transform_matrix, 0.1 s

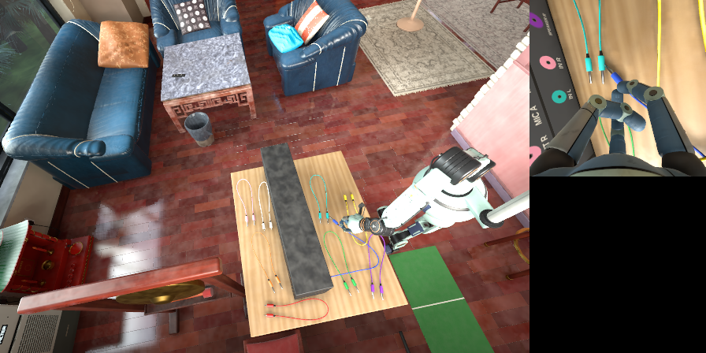R 551 46 53, 35 -48 -81, -48 65 -59, 11, tips 0 27 99, 8 3 145, -4 2 143. Base. Camera 918 402 1254, -2 -51 -86, -98 20 -9
matrix: -0.807 -0.478 0.346 0.551 -0.590 0.648 -0.481 0.046 0.006 -0.592 -0.806 0.053; gripper: 0.011; thumb: 0.000 0.027 0.099; index: 0.008 0.003 0.145; middle: -0.004 0.002 0.143
base: 0.000 0.000 0.000

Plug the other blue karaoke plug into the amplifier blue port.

matrix: -0.807 -0.478 0.346 0.550 -0.590 0.648 -0.481 0.045 0.006 -0.592 -0.806 0.054; gripper: 0.000; thumb: 0.000 0.028 0.100; index: 0.003 0.002 0.143; middle: -0.002 0.002 0.143
